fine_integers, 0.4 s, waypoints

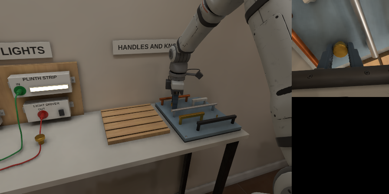R 569 -210 44, 0 0 -100, -76 65 0, 28. Camera 96 317 412, 71 -55 -43, -60 -80 3
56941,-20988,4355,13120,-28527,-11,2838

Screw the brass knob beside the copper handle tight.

56946,-20988,4343,-2240,-31322,-20,2045
